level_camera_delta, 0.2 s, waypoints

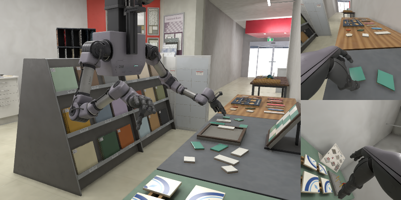R -21 242 916, 4 61 -79, 45 -72 -53, 96, tips 15 -12 123, 26 105 124, 5 106 125, -16 106 122, -40 102 103. L 563 430 1809, 53 82 -22, -28 -7 -96, 40, tips 14 -8 124, 24 -83 125, 5 -43 74, -11 -40 66, -27 -38 59. Base. Camera 467, 0 18 98, 100 -1 0

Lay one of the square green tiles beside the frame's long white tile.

R500500500 L507518496500500500496t501497500i500503500m500500500r500500500l500500500
